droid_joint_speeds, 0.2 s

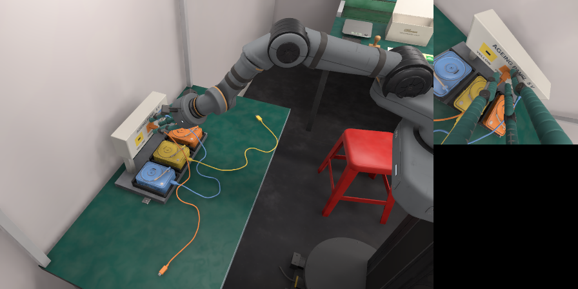R joints 25 -40 71 76 41 -25 73, 862 49 181, 79 0 -61, 61 0 79, 31. Torso joints 857. Camera 373 676 880, 27 -64 -72, -92 -39 -1

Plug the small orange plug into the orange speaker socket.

[0.15, -0.19, -0.06, 0.13, -0.08, -0.07, 0.12, 0.76, 0.000]
